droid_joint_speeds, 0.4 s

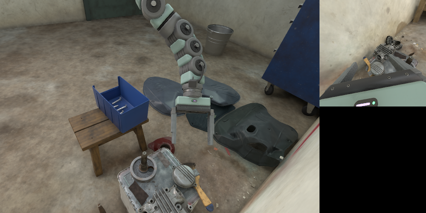R joints -37 -5 12 17 -36 -19 -66, 489 -212 370, 53 -60 -60, -75 -66 -1, 110. Torso joints 102. Base. Camera 604 -573 826, -44 60 -67, 76 65 9

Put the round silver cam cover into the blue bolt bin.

[0.00, 0.00, 0.00, 0.00, 0.00, 0.00, -0.01, 0.00, -0.086, 0.000, 0.000, 0.000]
